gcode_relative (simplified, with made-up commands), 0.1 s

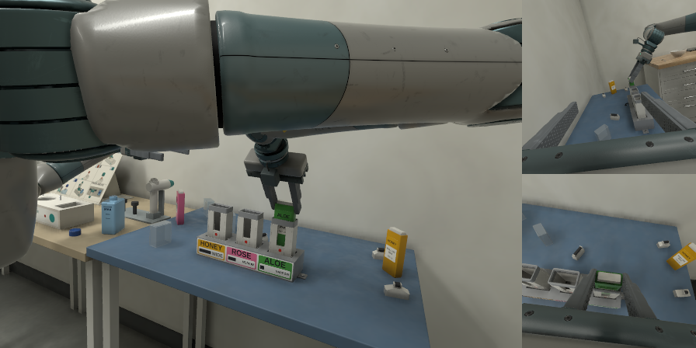R 591 -286 953, 64 -3 -77, -6 -100 -1, 50. L 702 147 1039, 3 -100 -9, -99 -2 -10, 128. Base. Camera -88 -473 1130, 92 35 -14, 37 -93 7

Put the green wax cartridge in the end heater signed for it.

T1 G91 G1 X-0.1 Y0.0 Z-2.4 A0.0 B0.0 C0.0 S40.6
T2 G91 G1 X-0.3 Y0.0 Z0.2
